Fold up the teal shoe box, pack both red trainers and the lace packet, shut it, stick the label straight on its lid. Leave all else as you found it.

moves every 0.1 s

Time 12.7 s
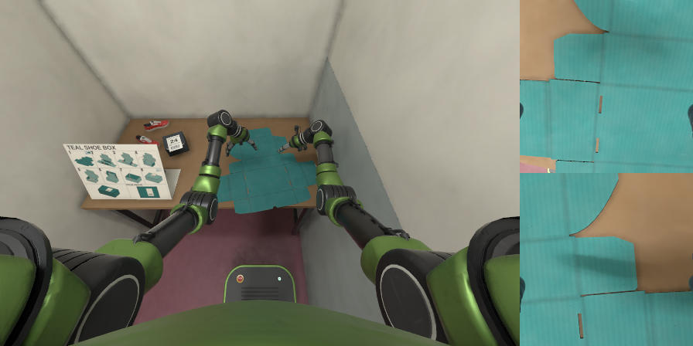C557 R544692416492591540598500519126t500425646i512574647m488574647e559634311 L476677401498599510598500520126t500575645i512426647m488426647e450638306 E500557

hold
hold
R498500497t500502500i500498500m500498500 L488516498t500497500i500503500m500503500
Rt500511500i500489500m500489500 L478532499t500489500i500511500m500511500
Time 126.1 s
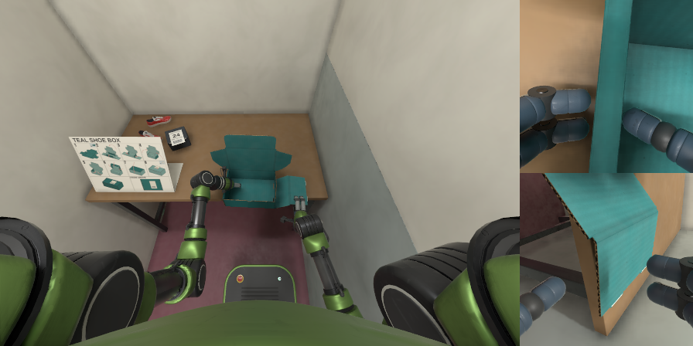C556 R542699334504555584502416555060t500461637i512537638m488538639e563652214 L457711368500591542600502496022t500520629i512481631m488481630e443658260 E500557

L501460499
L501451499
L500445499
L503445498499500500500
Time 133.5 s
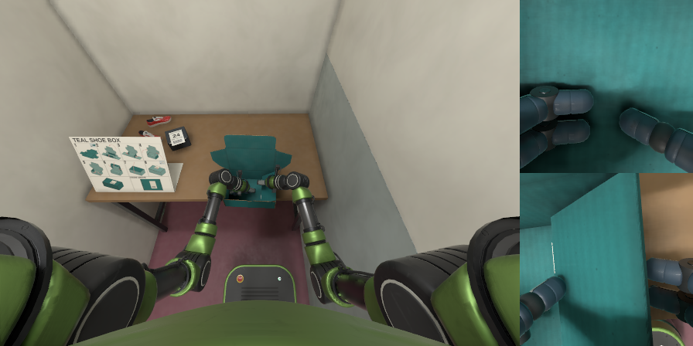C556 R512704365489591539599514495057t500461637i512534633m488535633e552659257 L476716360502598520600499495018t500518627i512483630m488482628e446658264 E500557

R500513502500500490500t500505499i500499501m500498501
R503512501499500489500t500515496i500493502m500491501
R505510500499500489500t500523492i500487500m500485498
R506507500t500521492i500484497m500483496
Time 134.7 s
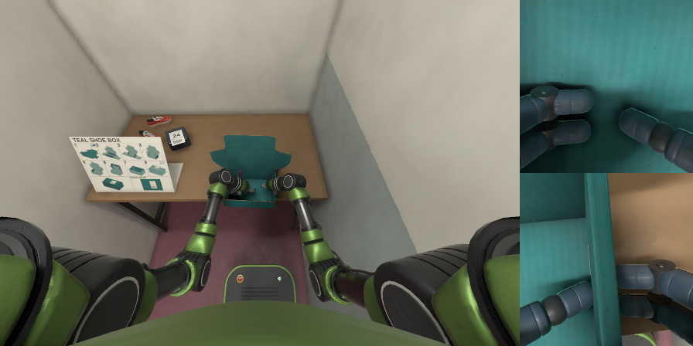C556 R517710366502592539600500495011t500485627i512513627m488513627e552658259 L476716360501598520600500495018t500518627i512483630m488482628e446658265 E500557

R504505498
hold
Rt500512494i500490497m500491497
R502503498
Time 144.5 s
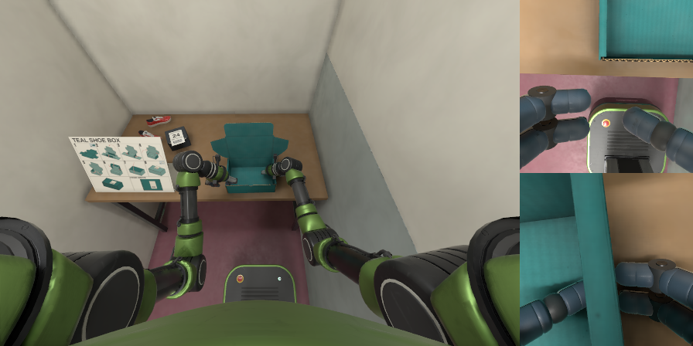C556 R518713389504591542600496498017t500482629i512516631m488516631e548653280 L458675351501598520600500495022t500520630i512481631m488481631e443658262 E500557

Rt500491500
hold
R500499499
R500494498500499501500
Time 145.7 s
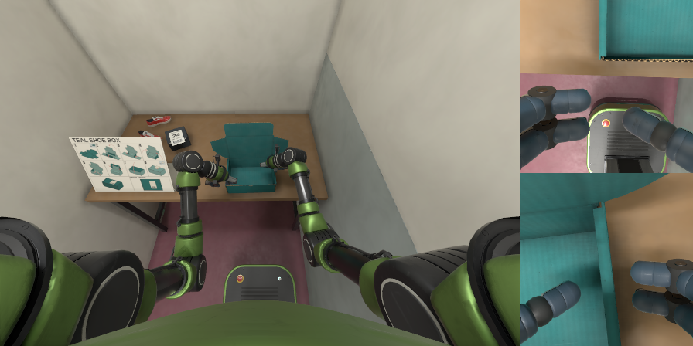C556 R518694388502591542600498500035t500473629i512525631m488525631e549653280 L458675351501598520600500495022t500520630i512481631m488481631e443658262 E500557

R501452500
R501466499
R501480499
hold
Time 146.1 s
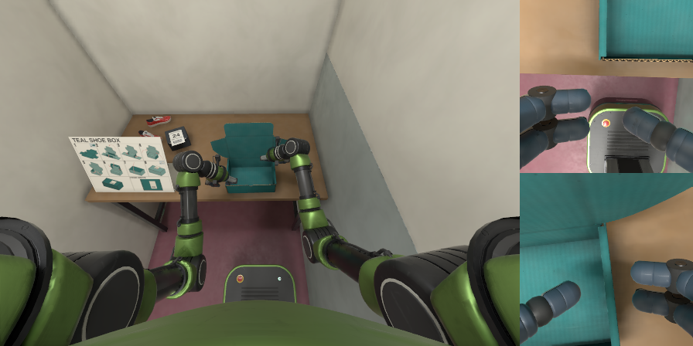C556 R518682388502591542600498500035t500473629i512525631m488525631e548652282 L458675351501598520600500495022t500520630i512481631m488481631e443658262 E500557

R500497499
hold
hold
Lt500502502i500498502m500498502
Lt500514511i500487511m500486511
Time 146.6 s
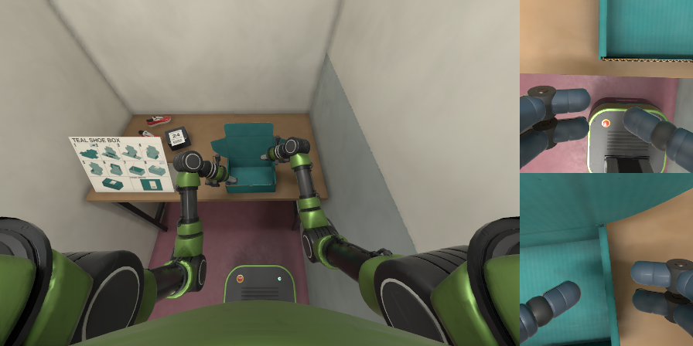C556 R518681388502591542600498499035t500473629i512525631m488525631e548652282 L458675351501598520600500495024t500521631i512480632m488480632e443658262 E500557

Lt500534517i500467517m500466517
Lt500546514i500457514m500457514
Lt500540506i500462506m500462506
hold
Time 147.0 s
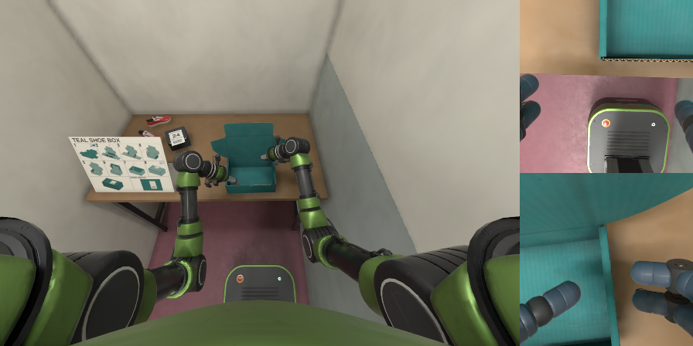C556 R518681388502591542600498499035t500473629i512525631m488525631e548652282 L458675351501598520600500495116t500569647i512435648m488435648e443658262 E500557

Lt500511498i500488499m500489499
Li500493499m500493499
Li500496499m500496499
R510501489 L504498492500499500500
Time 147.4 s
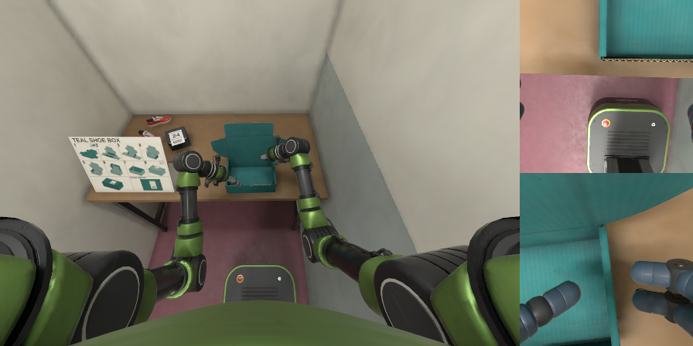C556 R518681388502591542600498499035t500473629i512525631m488525631e548652282 L458675350501598520600500495126t500575646i512426647m488426647e443658262 E500557

R527505470 L512496478501496500500
R542508452 L518493466501495500500
R551510441 L522490459
R553510439 L520487459500499500500
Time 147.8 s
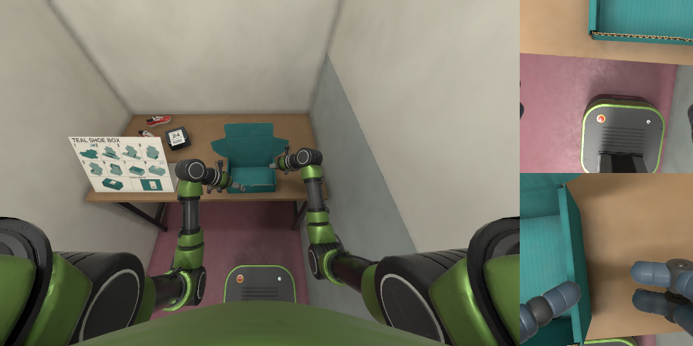C556 R530683375502591542600498500035t500473629i512525631m488525631e552656271 L463673341500598521600500499126t500575646i512426647m488426647e444659255 E500557

R550510443 L516486462499503500500
R546510448 L511487471499505500500
R542509452 L506492482
R538508456
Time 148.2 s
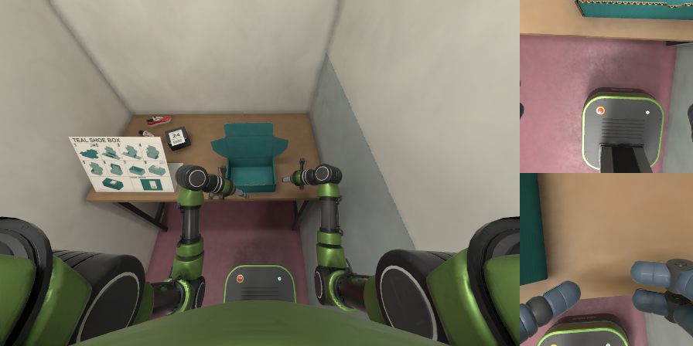C556 R544687359502590543600498500035t500473629i512525631m488525631e554659254 L467669333501598521600500495126t500575646i512426647m488426647e444659249 E500557

R535507459
R532506462
R530506465
R523504472 L500499499
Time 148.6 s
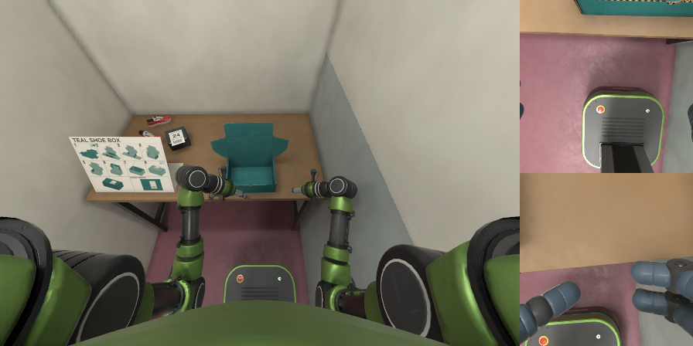C556 R554689348502590543600498500035t500473629i512525631m488525631e553659243 L467669333501598520600500495126t500575646i512426647m488426647e443659249 E500557

R515502482
R507501491
hold
hold
hold
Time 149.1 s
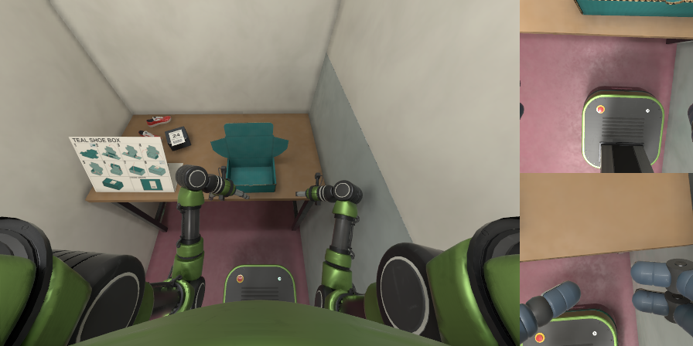C556 R557689345502591542600498500035t500473629i512525631m488525631e552659240 L467669333501598520600500495126t500575646i512426647m488426647e444659249 E500557

hold
R499494499e500494501 L500494499e500494500
R499486499e500486501 L500486499e500486500
R500478499e500478501 L500478499e500478500
R500475499e500474501 L500475499e500474499
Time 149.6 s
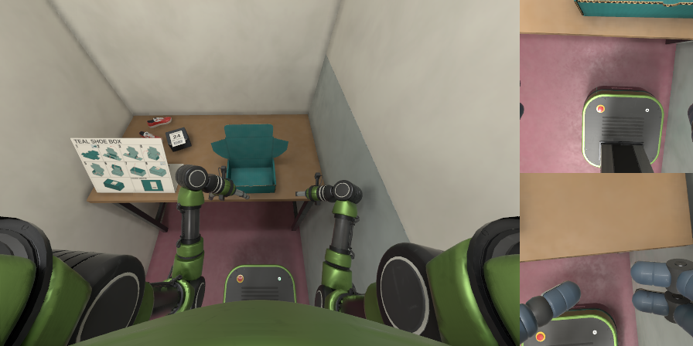C556 R557689345502591542600498500035t500473629i512525631m488525631e552659240 L467669333501598520600500495126t500575646i512426647m488426647e444659249 E500557

R500478499e500477501 L499478499e500477499
hold
R500493499
L500497499
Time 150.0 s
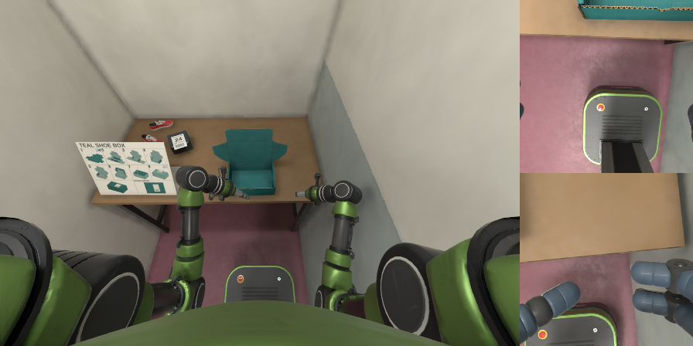C556 R557690345502591542600498499035t500473629i512525631m488525631e552659240 L467669333501598520600500495126t500575646i512426647m488426647e443659249 E500557

hold
hold
hold
hold
B501502497
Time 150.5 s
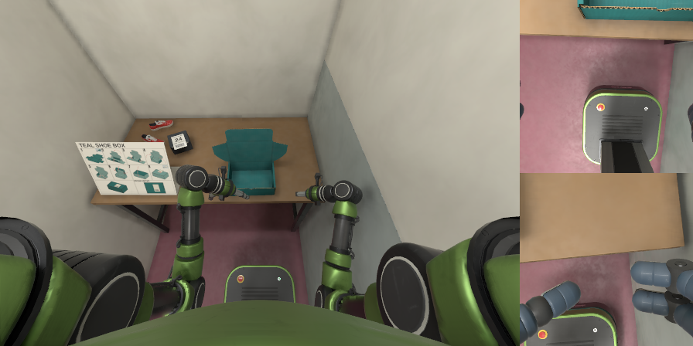C556 R557689345502591542600498499035t500473629i512525631m488525631e552659240 L467669333501598520600500495126t500575646i512426647m488426647e444659249 E500557

B503510492
B506520485
R497499500 B510531477
B514540470
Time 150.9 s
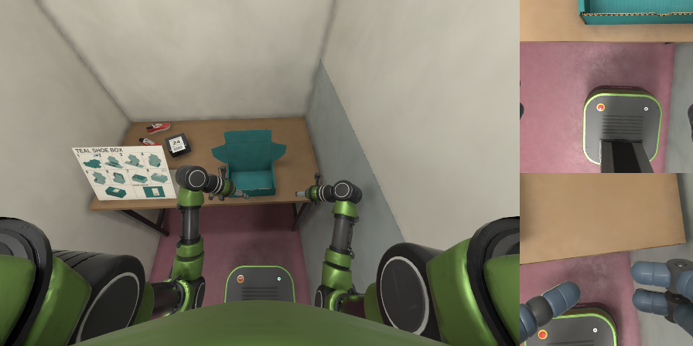C556 R556690345502591542600498500035t500473629i512525631m488525631e550659241 L466669333501598520600500495126t500575646i512426647m488426647e441659249 E500557

L496501500 B517549463
B519555458
B521560454
B523564451
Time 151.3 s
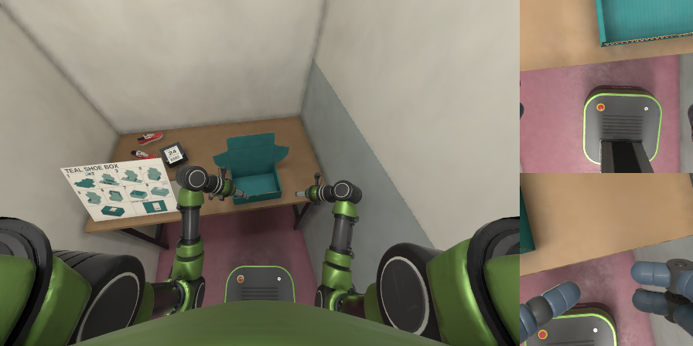C556 R556689345502591542600498500035t500473629i512525631m488525631e549659241 L467669333501598520600500495126t500575646i512426647m488426647e441659251 E500557

B524566449
B524567448
B524566449
B523564451
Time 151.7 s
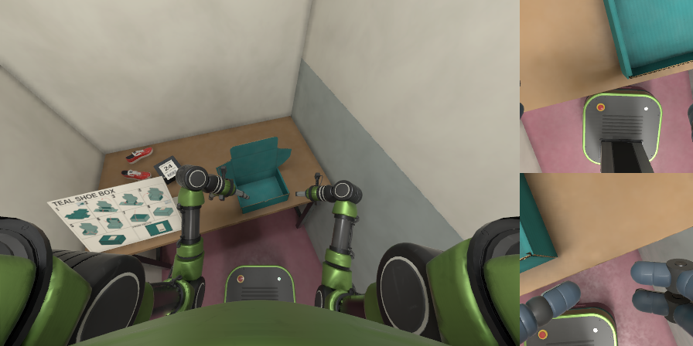C556 R557689345502591542600498499035t500473629i512525631m488525631e552659240 L467669333501598520600500495126t500575646i512426647m488426647e444659249 E500557

B521559455
B518553460
B515546465
B512537471
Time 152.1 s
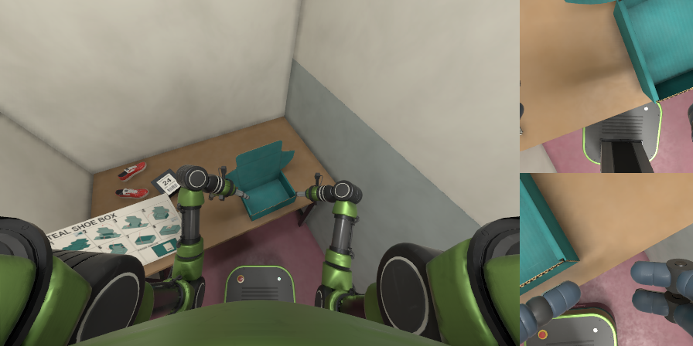C556 R557689345502591542600498499035t500473629i512525631m488525631e553659240 L467669333501598520600500495126t500575646i512426647m488426647e445659248 E500557

B509528478
B506518487
B503508494
hold
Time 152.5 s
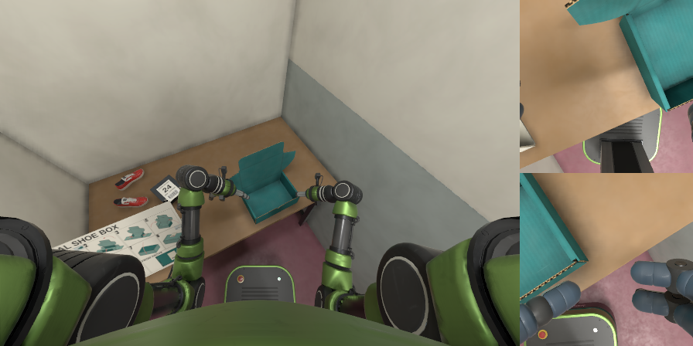C556 R558689345502591542600498499035t500473629i512525631m488525631e553659240 L468669332501598520600500495126t500575646i512426647m488426647e445659248 E500557

hold
hold
hold
hold
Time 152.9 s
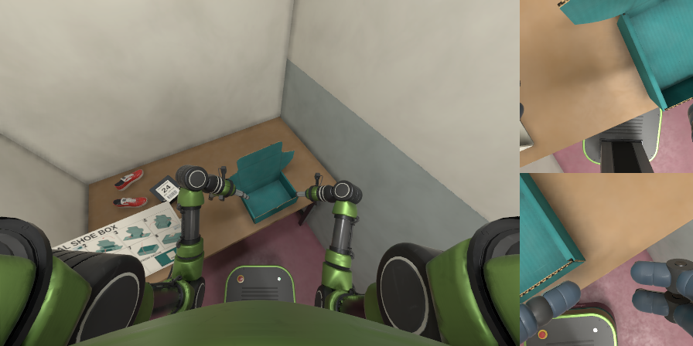C556 R556689345502591542600498499035t500473629i512525631m488525631e551659240 L467669333501598520600500495126t500575646i512426647m488426647e443659249 E500557

R497499501 L477514507504502500500t500496500i500504500m500504500
R497500501 L457526514508504501500t500488500i500512500m500512500
R498500501500499500500 L436531520510502501500
L426524523511497502500t500490499i500510499m500510499
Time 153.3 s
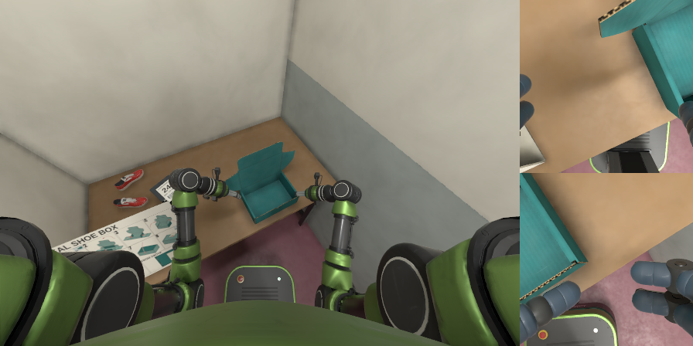C556 R556689345502591542600498500035t500473629i512525631m488525631e552659240 L460674335501597524600500493116t500568646i512434647m488434647e444659246 E500557

R499499500 L421510524508490502500t500490499i500510499m500510499
L419496525506483503500t500489500i500511500m500511500
L419483525503477503500t500488500i500511500m500511500
L419474524500472503500t500497500i500503500m500503500
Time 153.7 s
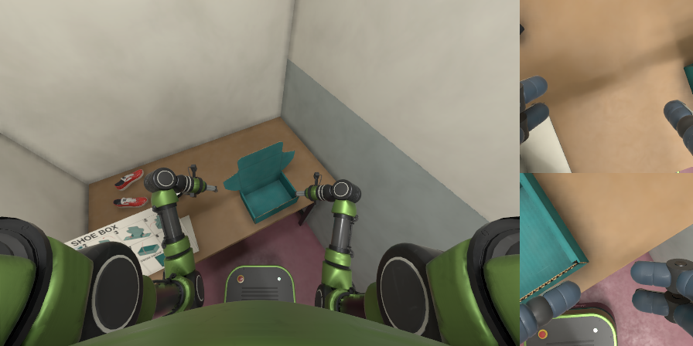C556 R556689346502591542600498500035t500473629i512525631m488525631e552659241 L433676344496595532600502506088t500553646i512448647m488448647e443659251 E500557

L420468521498468503500t500492500i500507500m500507500
L421464520496464502500t500499500i500501500m500501500
L421462518495462501500t500492500i500506500m500506500
L421462517494460500500t500499500i500501500m500501500
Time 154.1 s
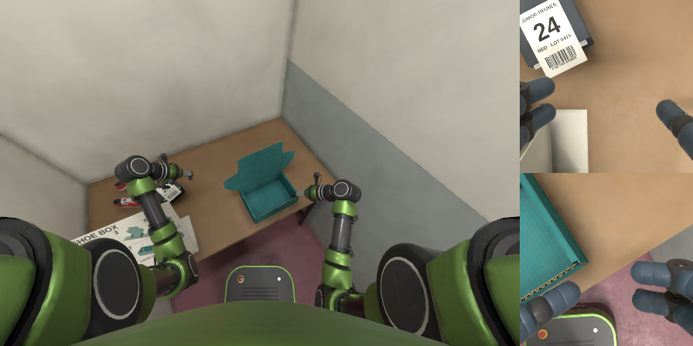C556 R556689345502591542600498500035t500473629i512525631m488525631e552659241 L408667351484595525591505540078t500548646i512453647m488453647e435657264 E500557

L419464515493458499500
L418469512492456498500t500502500m500499500
L416476510491455497500
L414485507491455495500
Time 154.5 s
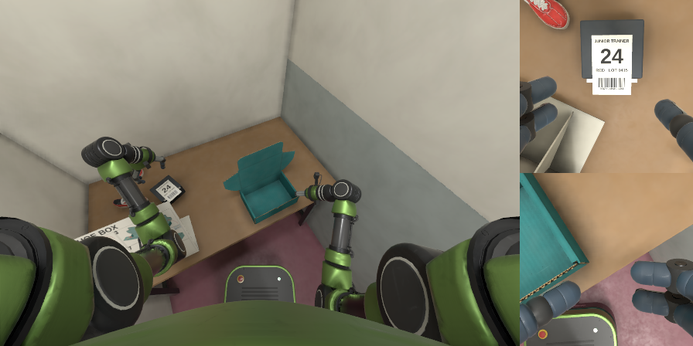C556 R556689345502591542600498500035t500473629i512525631m488525631e552659240 L383657355479597508565508576077t500548646i512454647m488454647e423651279 E500557

L414499503492456494500
L415513499492459494500
L420529495493464494500
L426542491494469494500
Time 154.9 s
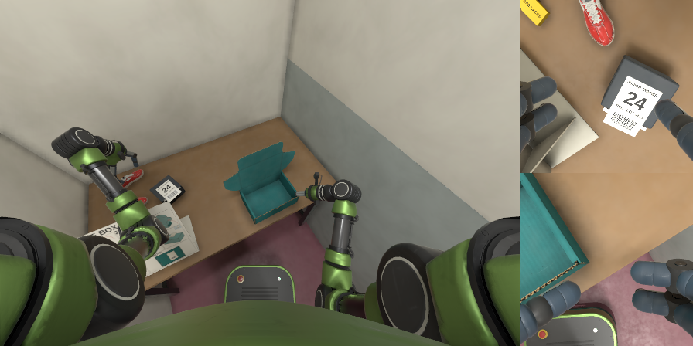C556 R556689345502591542600498500035t500473629i512525631m488525631e552659240 L357659355487599490526513596077t500548646i512454647m488453647e410644287 E500557

L434554489495475494500
L441562487496480495500
L449566486496484496500
L456566486497488497500
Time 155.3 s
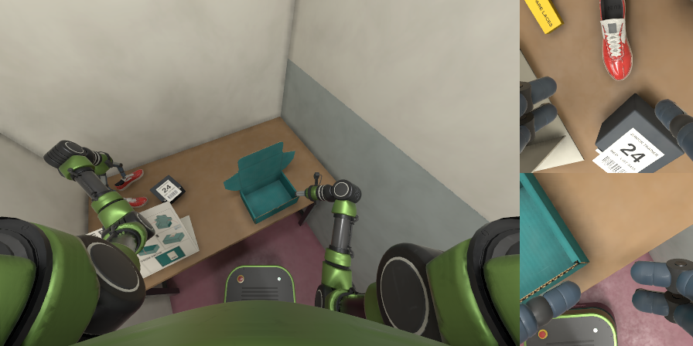C556 R556689345502591542600498500035t500473629i512525631m488525631e553659240 L337677352497598483503518598077t500548646i512454647m488453647e401639288 E500557

L463564486497491498500
L469558487498493498500
L480542490
L489524494
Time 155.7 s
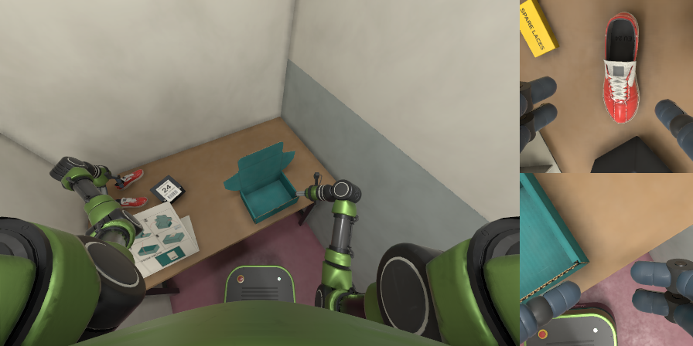C556 R556689345502591542600498500035t500473629i512525631m488525631e553659240 L327695348502598479495521598077t500548646i512454647m488453647e394634288 E500557

hold
hold
hold
hold
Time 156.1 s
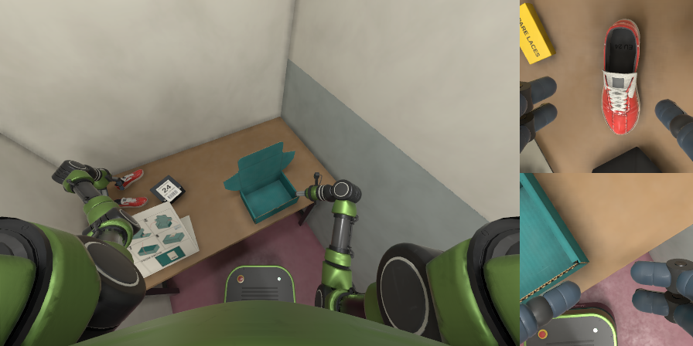C556 R556689345502591542600498500035t500473629i512525631m488525631e552659240 L325698348502598479495521598077t500548646i512454647m488453647e393633288 E500557

hold
hold
L501498500
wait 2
L504509500500497501500t500495500i500505500m500505500
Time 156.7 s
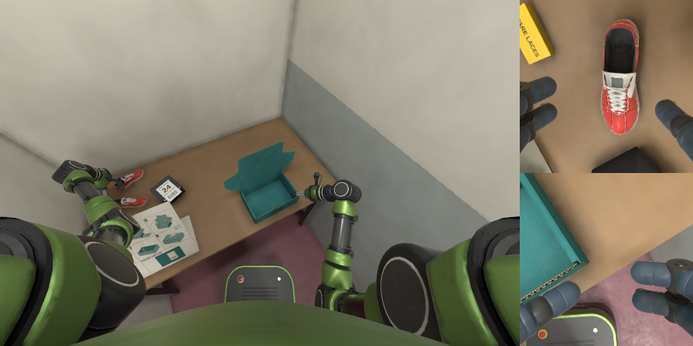C556 R556689345502591542600498500035t500473629i512525631m488525631e553659240 L325698348502598479494521598077t500548646i512454647m488453647e393633288 E500557

L506521500500493501500
L508531500500492501500i500505500m500505500
L506534500500493500500t500495500i500505500m500505500
L504533500t500495500i500505500m500505500
